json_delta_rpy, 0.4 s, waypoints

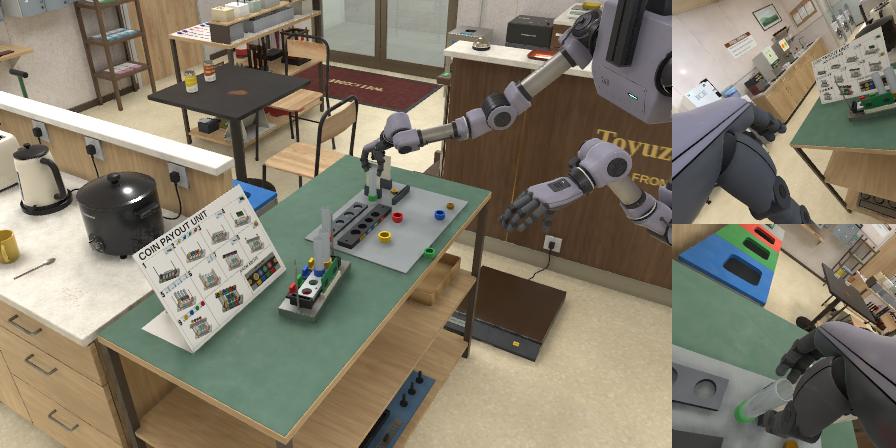R 625 -483 140, 0 1 -100, 50 -87 -1, 40, tips 15 19 124, 23 74 125, 5 74 125, -11 41 66, -27 38 59. L 470 293 367, 34 -3 -94, -94 -3 -33, 96, tips 15 12 123, 26 -105 124, 5 -106 125, -16 -106 122, -40 -102 103. Base. Camera 1118 1346 1116, -16 -83 -53, -98 21 -3

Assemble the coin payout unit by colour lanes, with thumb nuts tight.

{"right": {"position": {"x": 0.0, "y": -0.1, "z": 0.3}, "rotation": {"roll": -0.5, "pitch": 0.0, "yaw": 0.0}, "grip": 0.16, "thumb": {"thumb_x": 0.0, "thumb_y": 13.4, "thumb_z": 0.0}, "index": {"index_x": -1.3, "index_y": -13.7, "index_z": 0.0}, "middle": {"middle_x": 0.0, "middle_y": -13.2, "middle_z": 0.0}, "ring": {"ring_x": -0.1, "ring_y": -0.4, "ring_z": -0.6}, "little": {"little_x": -0.3, "little_y": -0.1, "little_z": 0.1}}, "base": {"forward": 0.2, "left": 0.1, "turn_left": 0.0}}
